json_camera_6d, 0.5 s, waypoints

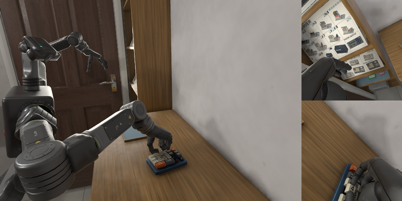R 39 206 737, 5 96 29, 92 -16 36, 6, tips 18 32 107, 19 60 108, 7 45 62, -10 42 56, -22 42 51. L -347 -200 1208, 5 96 29, -87 18 -46, 96, tips 15 12 123, 21 -106 124, 4 -106 125, -13 -107 122, -28 -104 102. Base. Camera 451, -5 -96 -29
{"right": {"position": [0.039, 0.206, 0.737], "rotation": [-0.391, -0.247, 0.887, 0.919, -0.156, 0.362], "gripper": 0.006, "thumb": [0.018, 0.032, 0.107], "index": [0.019, 0.060, 0.108], "middle": [0.007, 0.045, 0.062], "ring": [-0.010, 0.042, 0.056], "little": [-0.022, 0.042, 0.051]}, "left": {"position": [-0.347, -0.200, 1.208], "rotation": [0.492, 0.227, -0.840, -0.869, 0.185, -0.459], "gripper": 0.096, "thumb": [0.015, 0.012, 0.123], "index": [0.021, -0.106, 0.124], "middle": [0.004, -0.106, 0.125], "ring": [-0.013, -0.107, 0.122], "little": [-0.028, -0.104, 0.102]}, "base": [0.000, 0.000, 0.000]}

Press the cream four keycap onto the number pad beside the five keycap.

{"right": {"position": [0.038, 0.211, 0.740], "rotation": [-0.399, -0.246, 0.883, 0.916, -0.157, 0.370], "gripper": 0.000, "thumb": [0.019, 0.043, 0.101], "index": [0.020, 0.051, 0.103], "middle": [0.007, 0.045, 0.063], "ring": [-0.010, 0.042, 0.057], "little": [-0.022, 0.042, 0.051]}, "left": {"position": [-0.347, -0.200, 1.208], "rotation": [0.492, 0.226, -0.841, -0.869, 0.185, -0.458], "gripper": 0.096, "thumb": [0.015, 0.012, 0.123], "index": [0.021, -0.106, 0.124], "middle": [0.004, -0.106, 0.125], "ring": [-0.013, -0.107, 0.122], "little": [-0.028, -0.104, 0.102]}, "base": [0.000, 0.000, 0.000]}
